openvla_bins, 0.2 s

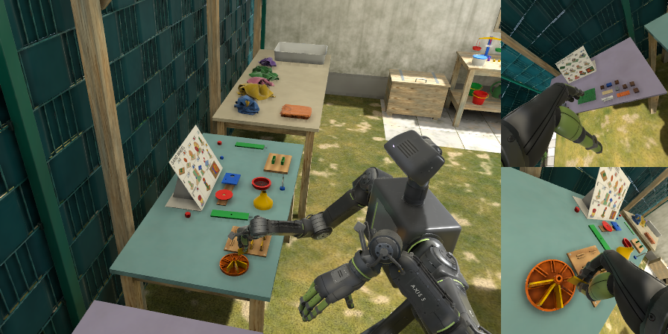R -29 338 1758, -4 84 55, -38 -52 77, 0, tips 15 39 124, 23 52 126, 6 54 124, -10 42 56, -22 42 51. L 185 337 1018, -2 85 52, 99 -5 12, 96, tips 15 12 123, 21 -106 124, 4 -106 125, -13 -107 122, -28 -104 102. Base. Camera 1282, 2 -85 -52

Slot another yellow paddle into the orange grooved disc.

128 131 127 128 132 132 0 128 128 128 128 128 128 128 128 128 128 128 128 128 128 128 128 128 128 128 128 128 255 128 128 128 128 128 128 128 128 128 128 128 128 128 128 128 128 128 128
